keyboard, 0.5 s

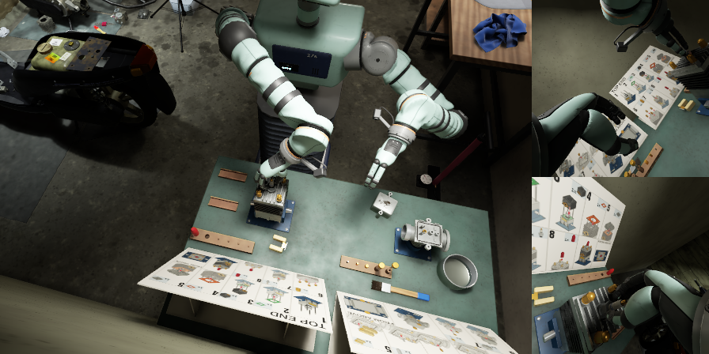R 7 752 375, 0 100 1, -97 0 -24, 19, tips 12 24 104, 20 55 105, 5 55 106. L 264 727 372, -23 90 -37, 46 43 78, 37, tips 12 -14 105, 17 -64 105, 4 -64 106. Base. Camera 969, -1 89 46, 100 1 0

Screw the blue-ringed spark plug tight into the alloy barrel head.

R> d1 r1 s1 q33 z8 thumb 0 -4 0 index 0 3 0 middle 0 4 -1 L> x1
